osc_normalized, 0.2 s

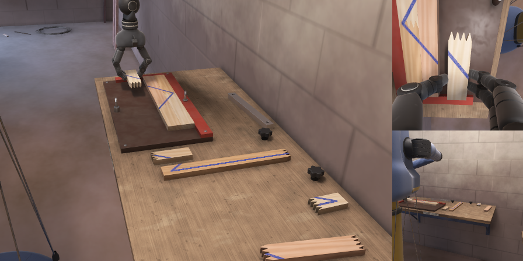R 640 231 904, -2 -1 -100, -99 16 2, 39, tips 0 -31 176, 15 31 178, -15 31 177. Base. Camera 203 -1236 1475, 39 79 -48, 90 -43 2

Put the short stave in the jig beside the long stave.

[0.028, 0.112, -0.049, 0.003, -0.003, 0.007, 0.69, 0.000, 0.000, 0.000, 0.000, 0.000, 0.000, 0.000, 0.000, 0.000, 0.000, 0.000, 0.000]
